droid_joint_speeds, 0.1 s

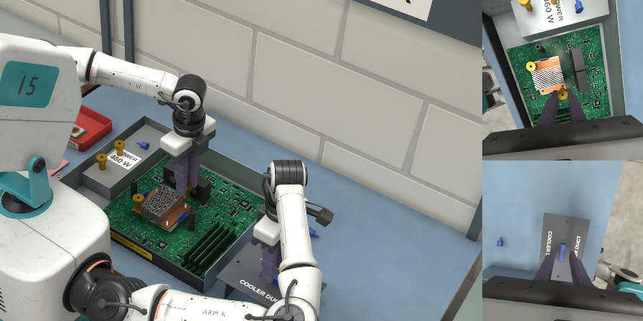R joints 134 71 -116 113 -72 100 -52, 378 -357 81, 0 0 -100, -100 -3 0, 35. L joints 125 -6 -115 68 -46 81 149, 455 -69 86, 0 0 -100, 100 -6 0, 24. Torso joints 217. Base. Camera -529 -819 1265, 64 40 -66, 58 -81 7

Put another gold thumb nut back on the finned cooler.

[-0.01, 0.01, -0.01, 0.02, -0.01, -0.01, 0.01, 0.73, 0.07, -0.06, -0.25, 0.08, 0.20, -0.19, 0.45, 1.00, 0.007, 0.000, 0.000, 0.00]
